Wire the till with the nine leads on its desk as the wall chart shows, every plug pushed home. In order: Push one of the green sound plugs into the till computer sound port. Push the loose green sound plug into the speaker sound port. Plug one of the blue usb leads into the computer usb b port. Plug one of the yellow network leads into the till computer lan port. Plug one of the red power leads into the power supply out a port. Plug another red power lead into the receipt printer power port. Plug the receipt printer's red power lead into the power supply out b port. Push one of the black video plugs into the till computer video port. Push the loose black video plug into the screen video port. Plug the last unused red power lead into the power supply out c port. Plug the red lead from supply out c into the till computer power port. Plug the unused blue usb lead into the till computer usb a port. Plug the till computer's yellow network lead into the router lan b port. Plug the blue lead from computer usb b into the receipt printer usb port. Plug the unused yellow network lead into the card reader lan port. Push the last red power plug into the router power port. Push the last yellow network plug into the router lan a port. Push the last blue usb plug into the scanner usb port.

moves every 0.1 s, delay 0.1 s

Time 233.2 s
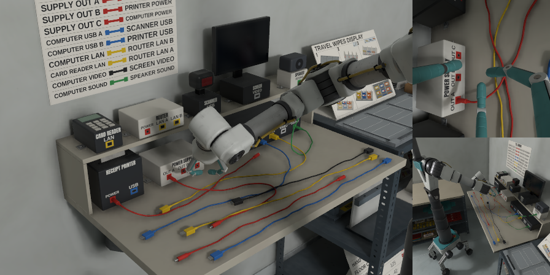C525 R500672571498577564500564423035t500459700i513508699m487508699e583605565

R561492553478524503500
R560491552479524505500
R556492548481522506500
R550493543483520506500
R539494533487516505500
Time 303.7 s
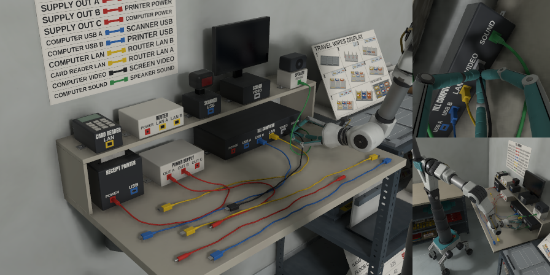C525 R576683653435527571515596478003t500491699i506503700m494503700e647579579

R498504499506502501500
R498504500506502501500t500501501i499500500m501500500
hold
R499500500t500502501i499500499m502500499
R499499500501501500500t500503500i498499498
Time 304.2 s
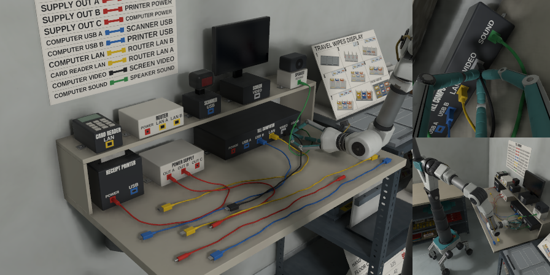C525 R576684653437521574513598484004t500491700i507504700m493504700e644584579

Rt500503499i497498498m504498498
Rt500503498i496496498m505497498
R499498500
R499497500498500501500
R499496501496500503500
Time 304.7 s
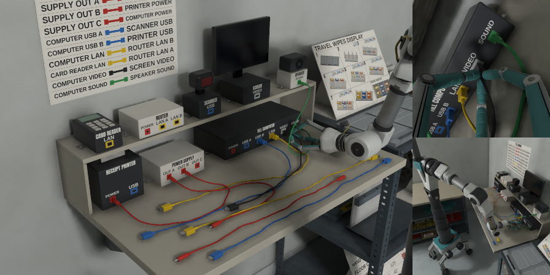C525 R576684654437521575513598484004t500491699i507504699m494504699e644584579

R499496502495500504500
R499496502495500504500
hold
R498497501498500502500t500500501i498498500m501497500
R498497501i497497500m501496500
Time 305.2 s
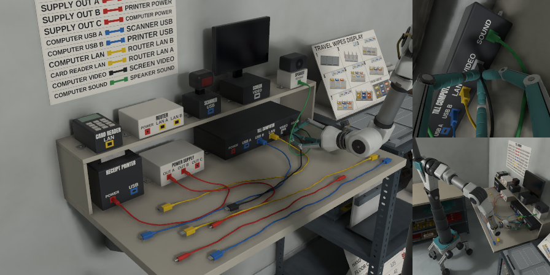C525 R576684654436523573509597477003t500491699i507504699m494505699e645582579

Ri496496501m501495501
Rt500501499i496495500m503495500
Rt500502498m504495500
Rt500503497i496496498m505496498
Rt500503499i498500498m503500498
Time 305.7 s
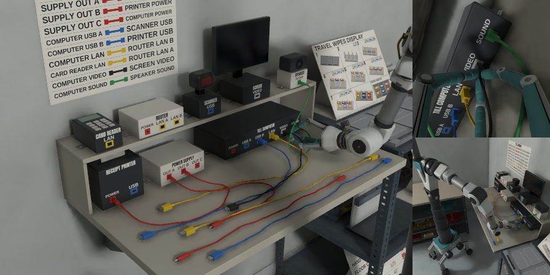C525 R576684653436523573508597476003t500489700i506502701m493502701e645582579

Rt500505499i499501498m503502498
Rt500506500i498501498m504503498
Rt500506500i496499497m506501497
Ri493495496m508497496
Rt500501500i490491495m510493495
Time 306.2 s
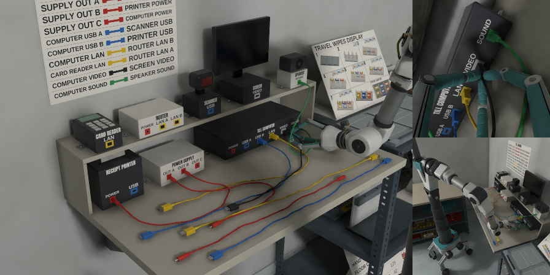C525 R575684654436523573508597477004t500494700i507506699m494507699e645582579

hold
hold
hold
hold
R498498502t500500499i494496499m505495499
R497498503t500500498i491494498m507493498
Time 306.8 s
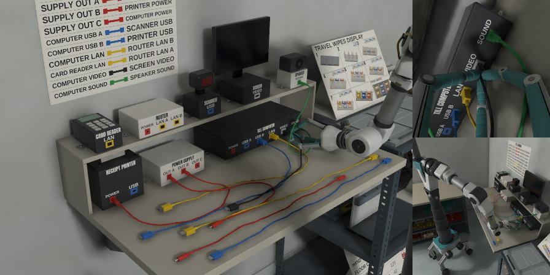C525 R575684654436523573508597477003t500491700i506504698m494504698e645582579

R496498505i489492497m510491498
R495497506t500503498i487492495m513491496
Rt500506499i485493494m516493495
Rt500510499i483494493m518495494
hold
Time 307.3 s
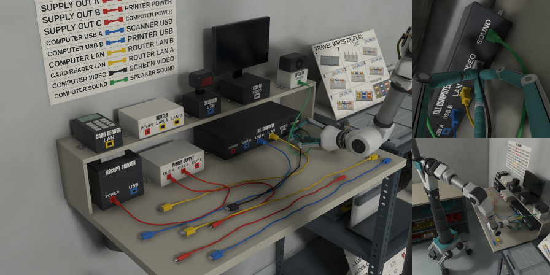C525 R575684654435523573508597477002t500488700i505501699m495500699e645582579

hold
Rt500505499i497500498m504501498
Rt500506497i495500496m506501496
R495499506t500508497i494499496m507500495
R494500506t500507497i491495495m510496495
R494501506i489491496m512492496
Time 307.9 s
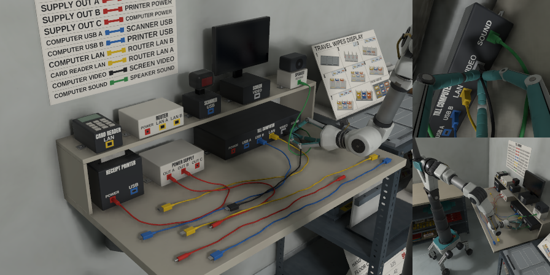C525 R575684655436523573508597477003t500492699i506505698m495505697e645583579

R493501507t500503499i486487495m514488496
Rt500497502i497495500m503495501
Rt500498503i495494500m505494501
R495498505i493494499m507493500
Rt500499503i490493498m509492499
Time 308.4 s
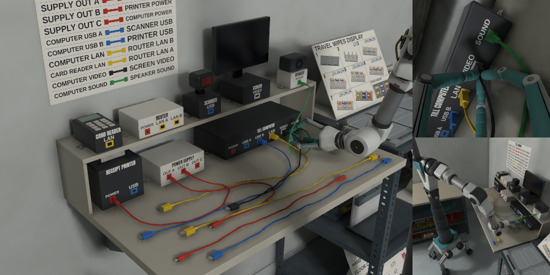C525 R575685655435523573508597477002t500491699i506503699m495503699e644584579

Ri488492495m511492496
Rt500501500i486492493m512492494
R496498505
R497498503
R499498500
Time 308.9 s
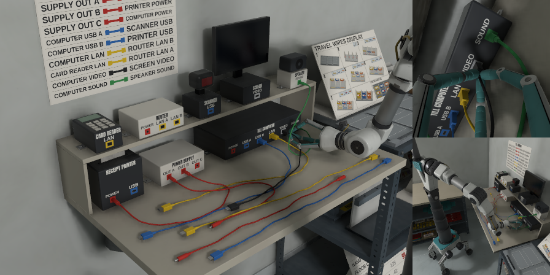C525 R575685655435523573508597477001t500490701i505502700m495502700e644584579

R500498498
R501498498t500502498i497500497m503500497
Rt500505497i496501496m505501495
Rt500507495i494502494m506503494
Rt500508496i492501495m509501494
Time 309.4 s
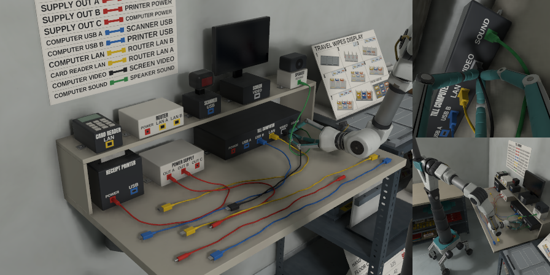C525 R575685655436523573508597477002t500490700i505503698m495503698e644584579

Rt500509496i492498496m510497495
Rt500491499i504504497m498503497
Rt500486499i511507497m493504498
Rt500486498i509505499m493504500
Rt500480501i506503504m494502504
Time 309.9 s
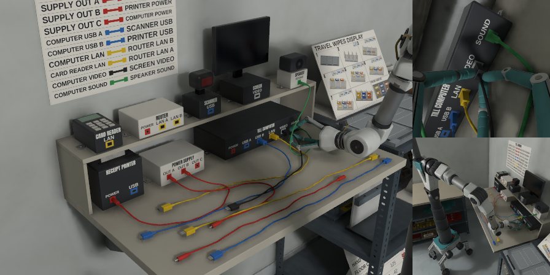C525 R575684655436523573508597477015t500481697i508506693m493508694e644583579

Rt500482502i503501505m496499504
Rt500488502i502501504m498498503
Rt500497502i501501503m499499502
R500499498
hold
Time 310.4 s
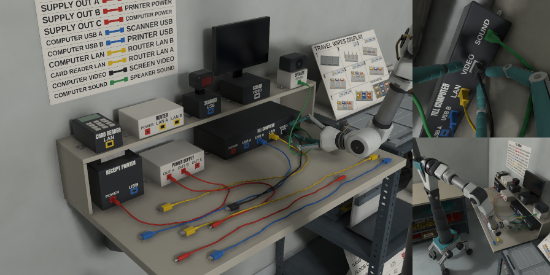C525 R575685655436523573508597477033t500462699i514506699m487508699e644583579

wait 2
R506492491
R514487482
R522483474
R526483470
R527485468
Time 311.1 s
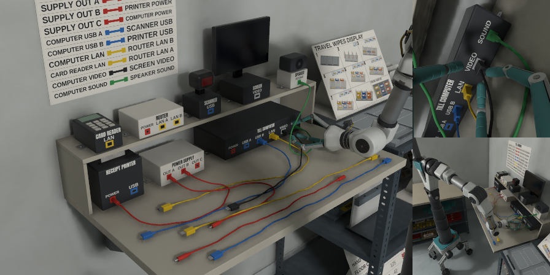C525 R580681649436523573508597477033t500462700i513507700m487508699e649577579

R527489467
R527490466
R528491466
R528490466
R528488467
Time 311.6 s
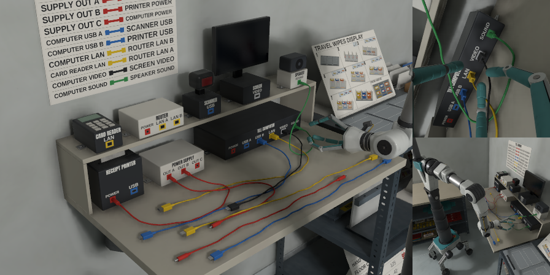C525 R590677636436523573508597476033t500462700i513507700m487508699e654572578

R527480468
R526472469
R524466471
R521464474
R516468480
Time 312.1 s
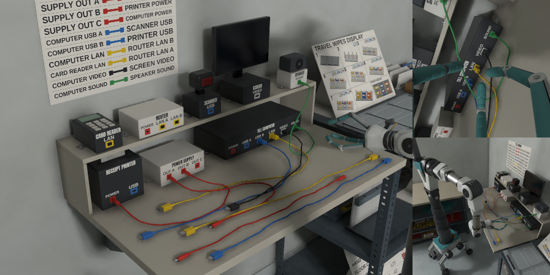C525 R602668622436523573508597476033t500462700i513507700m487508699e659562577

R512475485e511480494
R506485491
hold
hold
hold
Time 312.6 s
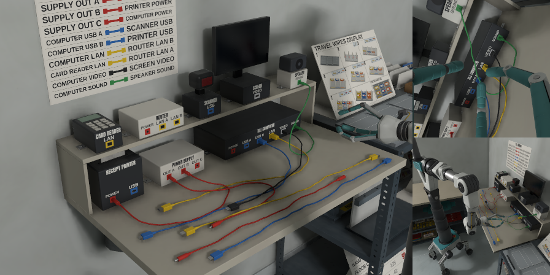C525 R607659616436523573508597477033t500462700i513507700m487508699e664553574

hold
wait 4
R499499499
R496500498500499499500
R491502496499498499500
R484505494497497499500
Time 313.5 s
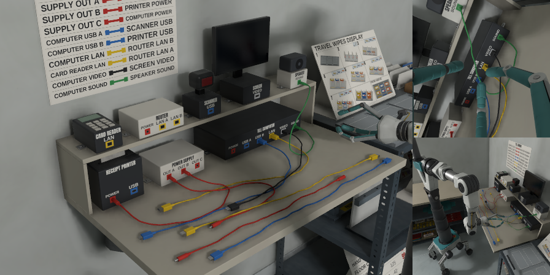C525 R607659616435523573509597477033t500462700i513507700m487508699e663554574

R477508492496495498500
R471511490495493497500
R464513487494491497500
R458514483493489496500
R453514480493487495500e499506501
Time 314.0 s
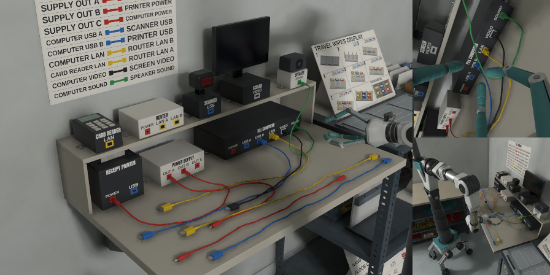C525 R592665611429531563515594470033t500462700i513507700m487508699e662555575

R449514477493485493500e501505500
R445512474494484492500e498506501
R443510471495482491500e496507502
R443508469496480490500e496507502
R444505468498478489500e496506502
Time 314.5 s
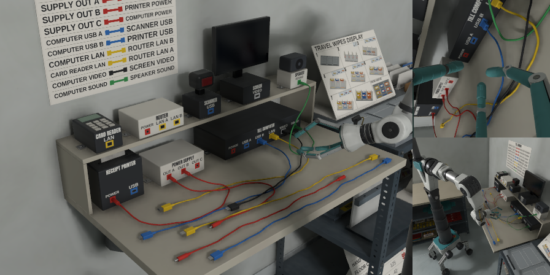C525 R570672600421543544531589468033t500462700i513507700m487508699e662557575

R447503468500476488500e497506503
R451500470503476487500
R456497473505476485500
R461495476508476483500
R467493480510476482500
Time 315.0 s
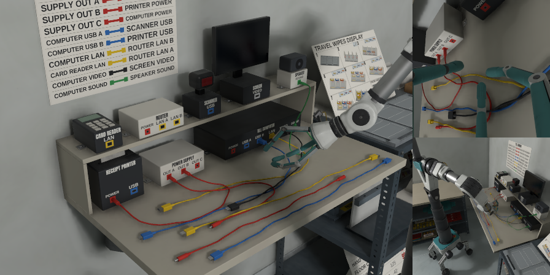C525 R546674585422560515559580490033t500462700i513507700m487508699e659560577

R471494482511477482500
R473495483512479481500
R473496481511481480500
R472497477510482480500
R472499471507483480500
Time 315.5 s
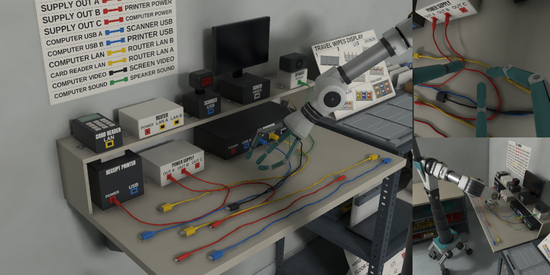C525 R536673579436577504576562520033t500462700i513508700m487508699e654562579

R472500466504485480500
R474498463503487480500
R477495463503488481500e458526506
R481492465503489483500e460526503
R486489467502490484500e462527500
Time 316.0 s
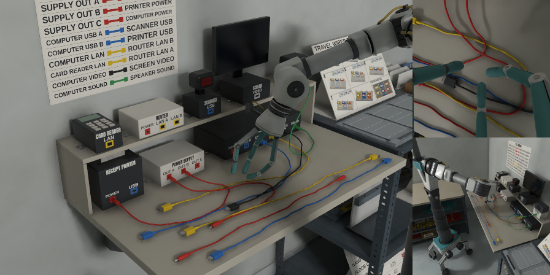C525 R525673563463593498584534543033t500462700i513508700m487508699e633575583

R489486471502492485500e464525498
R492484473502493486500e467523497
R495484476503494487500e470521496
R497484479502494489500e473519495
R498484481502495490500e476516495
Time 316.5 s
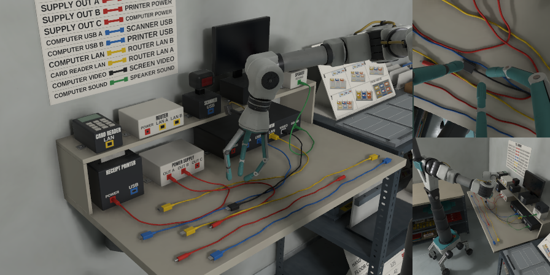C525 R523668553482598497584517552033t500462700i513508700m487508699e621583582

R499486483501496491500e479516494
R500487484501497492500e482515494
R501489486500497494500e486512495
R501491489500498495500e490509496
R502493492e493506497
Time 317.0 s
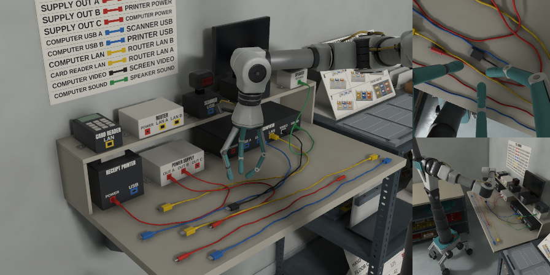C525 R523663546495600497582506557033t500462700i513508700m487508699e610591579

R501495495500499498500
hold
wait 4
R501499498
hold
R502499498
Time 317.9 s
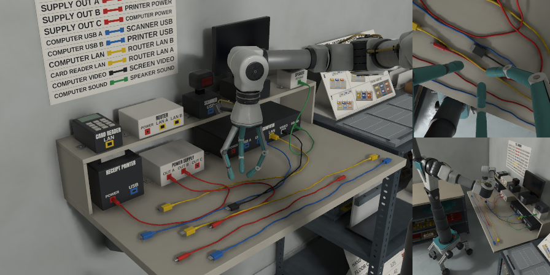C525 R523662545496600497581505558033t500462700i513508700m487508699e609592579

hold
hold
hold
R499509500
R497520502
R495532504501501499500
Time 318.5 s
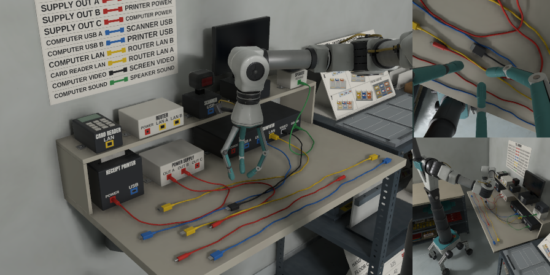C525 R524663545496600497581505558033t500462700i513508700m487508699e609592579

R494536506
R495535504
R497530503
R499525500
R501521499
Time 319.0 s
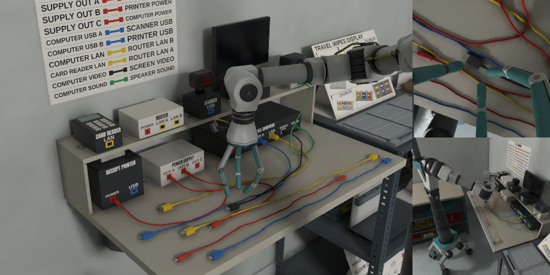C525 R521677548498600498582503557033t500462700i513508700m487508699e607597577

R501513499
hold
R500500499
hold
hold
hold
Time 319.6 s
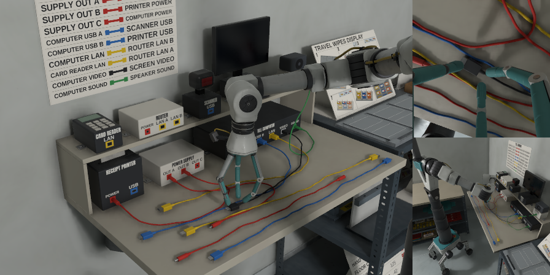C525 R521683548497600498582503557033t500462700i513508700m487508699e607599576

R500502499500501500500
R499506499501502499500
R499509499
R499508498
R500506498
R501505499
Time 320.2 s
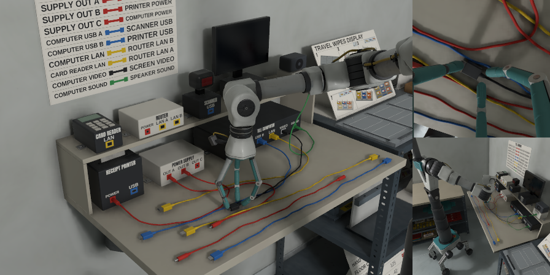C525 R521686548498600499583502556033t500462700i513508700m487508699e606601575

hold
Rt500500499
Rt500501499
Rt500502499
Rt500503500
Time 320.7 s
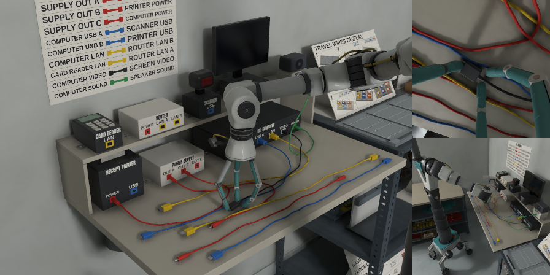C525 R521688548498600499583502556033t500462699i513507700m487508699e606601575

Rt500503501
hold
Rt500501501i494497500m505496500
Rt500500501
Rt500499500
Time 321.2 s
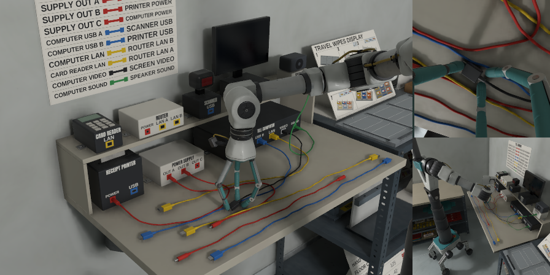C525 R521688548498600499583502556026t500463700i509505700m491505699e606601575

Rt500498500
Rt500499499
Rt500500498
Rt500501498
Rt500502499
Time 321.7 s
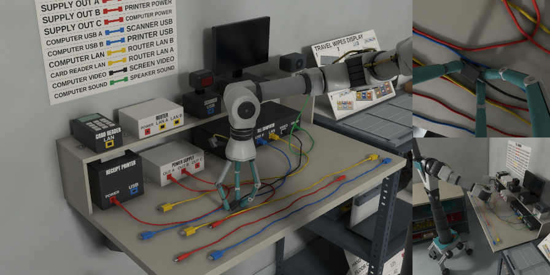C525 R521688548498600499583502556025t500461698i507504700m492504699e606601575

Rt500502501
Rt500503502
Rt500502503
hold
Rm501500501
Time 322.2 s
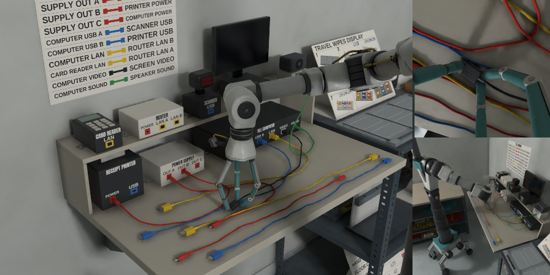C525 R521687548498600499583502556024t500463701i507504700m492504699e606601575

Rt500501499m501500500
R501500499500500500500t500500498
R502499499498500503500t500496498
R503498500495500508500t500497498
R504497501491500513500
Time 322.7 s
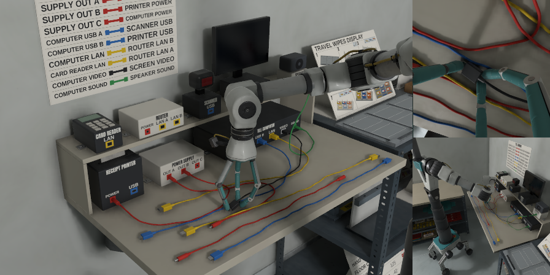C525 R521688548495600496583506556025t500460699i507504700m493504699e609601576

R505497501489500517500t500501500
R505497502487500519500t500502501
R505496502487500520500
R505497502486500520500
R505497501486500520500
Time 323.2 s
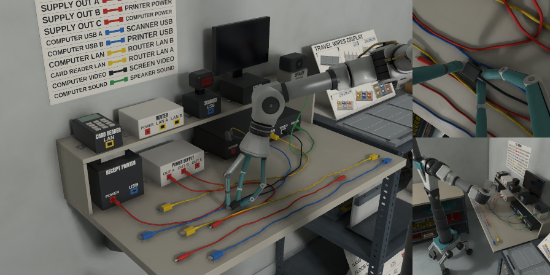C525 R521687548471594480578535552024t500462699i507504700m493504699e625596578

R504498502487500520500
R504499502487501520500
R504499502487501520500
R504500502487501520500
R504501503487500520500
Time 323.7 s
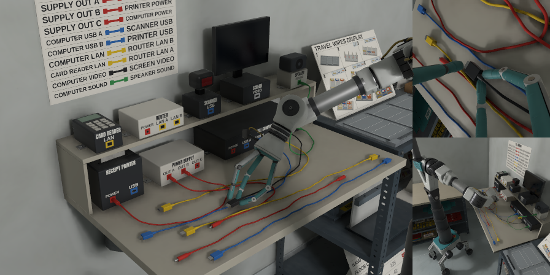C525 R521685548444573461561568541024t500462699i507505700m493504699e643594576

R503501502487500520500
R503501501487501520500
R503501501487501520500
R503501501487501521500
R503501501488501520500
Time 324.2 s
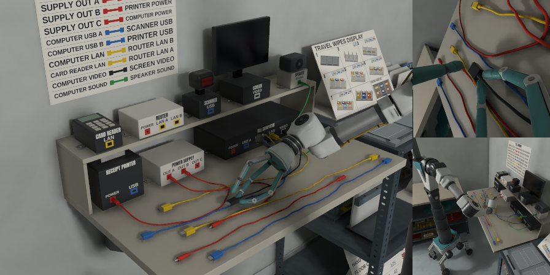C525 R522684548428548450540588526024t500462699i507505700m493504699e652607567

R502500499492501514500
R501499499496500507500
R500499498
hold
hold
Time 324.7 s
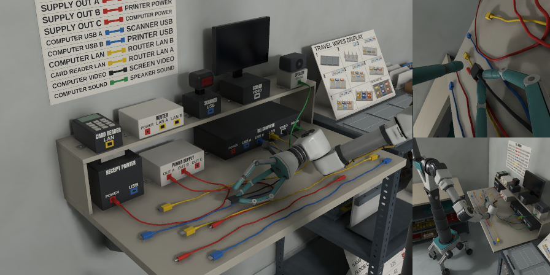C525 R522684548421531447526595517024t500462699i507505700m493504699e654620557

R500499499500500501500
R501498499498500503500
R502498500496500506500
hold
hold
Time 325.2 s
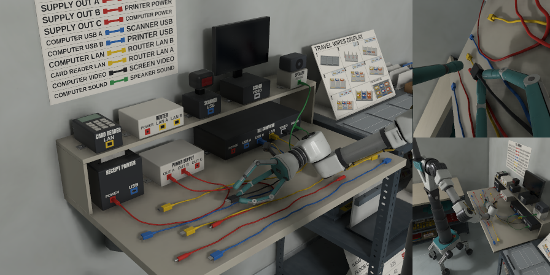C525 R522683549420525446521597514024t500462699i507505700m493504699e653623554

hold
hold
Rt500505502
hold
Rt500506501
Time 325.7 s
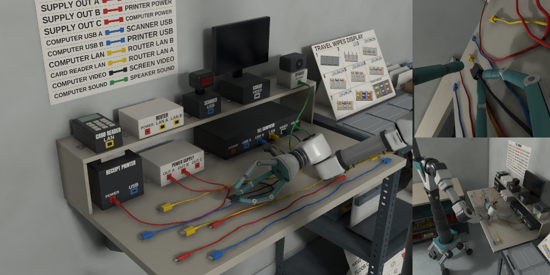C525 R522683549420525446521597514022t500464701i507505700m493504699e653623554

Rt500508500
Rt500509500
Rt500509500
Rt500509499
Rt500509499
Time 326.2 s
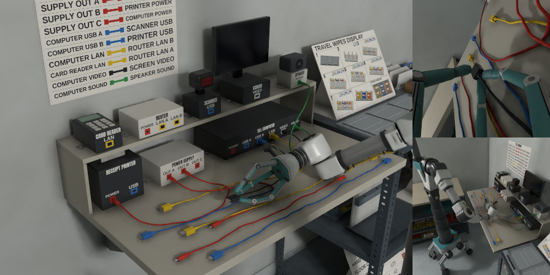C525 R522683549420525446521597514013t500479701i507505700m493504699e653623554

Rt500509499
Rt500507499
hold
Rt500506499m499499500
Rt500507499i500498500
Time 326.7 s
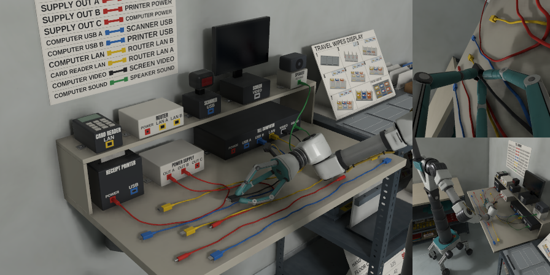C525 R522683549420525446521597514008t500487700i507505700m493505699e653623554

Rt500508499i501497499m501496500
Rt500508498i497493498m503493500
Rt500509498i495489498m503491500
Rt500510498i496488498m504489499
Rt500510497i495487497m505488496
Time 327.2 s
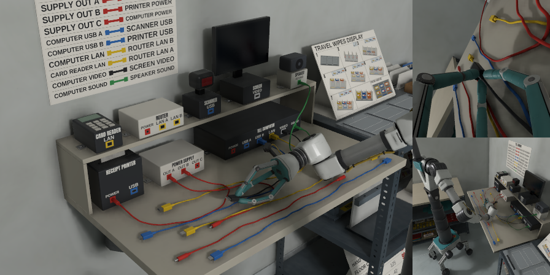C525 R522683549420525446521597514007t500489700i508505701m493505702e653623554

Rt500512495i494487495m504488496
Rt500512496m501490497
hold
hold
hold
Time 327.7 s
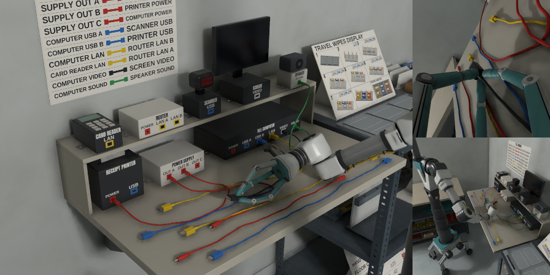C525 R522683549420525446521597514006t500489700i508504701m493504701e653623554

R502491500
R504483501
R510478505
R514479508
R516483509
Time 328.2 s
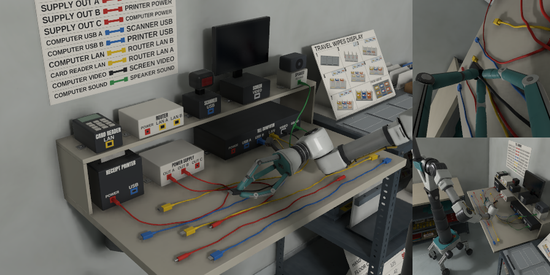C525 R524678550420525446521597514007t500488700i508504701m493504701e656620556

R513487507
R509493504
R504496501
hold
hold
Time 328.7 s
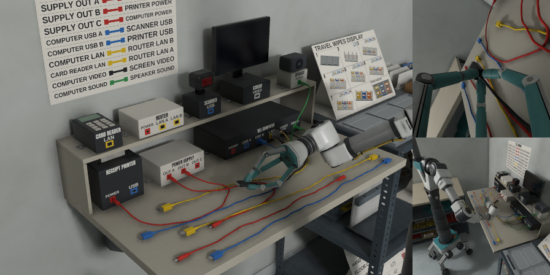C525 R528674553420525446521597514007t500488700i508504701m493504701e660616557

hold
R503494501500505500500
R505488503500510499500
R507481505501516498500
R508477506501520497500
R508475507501522497500
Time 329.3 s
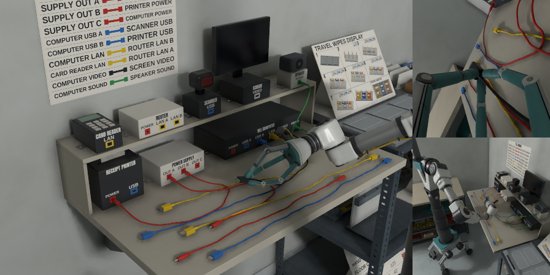C525 R529670555414527457524596512007t500488700i508504701m493504701e669612553

R508474508501522497500
R507473508502522497500
R507474508502523497500
R507473509502523497500
R507474509501523497500
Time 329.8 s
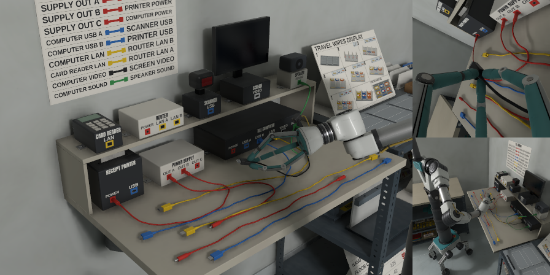C525 R532661560406532485531595505007t500489700i508504701m493504701e681609546

R508474512501523497500
R510475515501523497500
R513475521501523497500
R515475526500523497500e510491494
R519477532500523497500e509490496
